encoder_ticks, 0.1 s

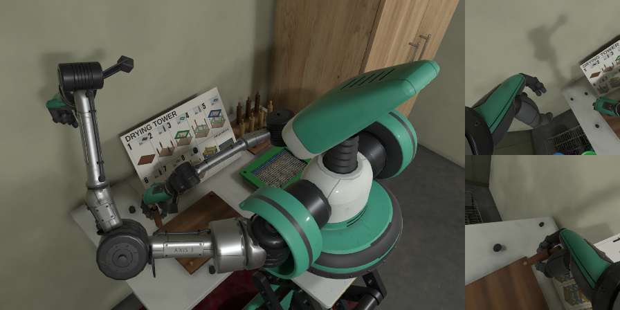R joints 75 -8 -91 74 41 -61 54, 448 244 121, 2 1 -100, 80 60 2, 15, tips 15 32 124, 23 62 126, 6 61 125, -10 43 56, -22 42 51. L joints 98 58 -39 90 72 -112 20, 471 365 548, 0 1 -100, -100 0 0, 48, tips 15 -16 124, 24 -78 125, 7 -78 125, -10 -40 66, -22 -39 60. Torso joints 311. Base. Camera -228 598 1139, 49 -50 -71, -70 -71 2
2896,1959,1011,2885,2518,1353,2663,15,15,32,124,23,62,126,6,61,125,-10,43,56,-22,42,51,3163,2712,1603,3069,2866,779,2278,48,15,-16,124,24,-78,125,7,-78,125,-10,-40,66,-22,-39,60,311,0,0,2048

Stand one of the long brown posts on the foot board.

2878,1962,998,2881,2490,1374,2676,0,16,41,122,22,56,124,6,57,123,-10,43,56,-21,41,51,3163,2712,1602,3069,2866,779,2279,48,15,-15,124,24,-79,125,7,-78,125,-10,-40,66,-21,-39,60,312,0,0,2048
